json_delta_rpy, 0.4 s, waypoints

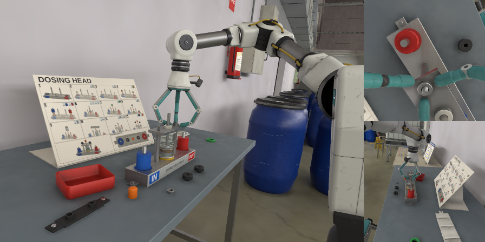R 527 -107 113, 0 0 -100, -53 85 0, 31, tips 0 -22 167, 19 11 167, -19 11 167. Base. Camera 113 584 308, 48 -85 -19, -86 -51 9

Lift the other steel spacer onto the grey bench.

{"arm": {"position": {"x": -0.1, "y": -0.3, "z": -1.1}, "grip": 0.12, "thumb": {"thumb_x": 0.0, "thumb_y": 6.1, "thumb_z": 0.0}, "index": {"index_x": -4.0, "index_y": -2.0, "index_z": -0.1}, "middle": {"middle_x": 4.0, "middle_y": -1.9, "middle_z": -0.1}}, "base": {"forward": -0.1, "left": -0.2, "turn_left": 0.0}}
